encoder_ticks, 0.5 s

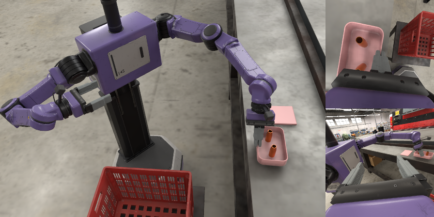R joints 147 111 53 126 137 87 -89, 339 -240 282, 1 100 -7, 100 -1 1, 94. L joints 99 15 62 37 113 67 -53, 749 143 52, 33 -35 -88, -73 -68 0, 2. Torso joints 778. Camera 1114 -459 911, -61 37 -70, 60 79 -11
3717,3314,2653,3483,3612,3035,1038,94,3173,2220,2757,2474,3337,2811,1446,2,778

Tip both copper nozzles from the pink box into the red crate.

3717,3314,2653,3483,3612,3034,1038,94,3246,2270,2750,2578,3319,2825,1494,0,778
